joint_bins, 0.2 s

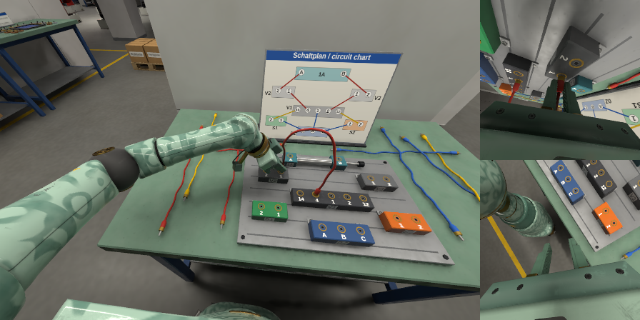R joints 118 128 -94 134 151 -117 -19, 212 -418 180, 15 40 -90, 94 -34 1, 34. L joints 71 15 -75 85 89 -66 8, 519 -86 71, 17 -62 -77, 96 27 0, 13. Torso joints 342. Base. Head 6 47. Camera 141 9 498, 67 7 -73, 11 -99 0

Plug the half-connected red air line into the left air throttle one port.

128 128 128 128 128 128 128 79 133 126 126 127 132 120 134 1 128 128 128 128 128 128
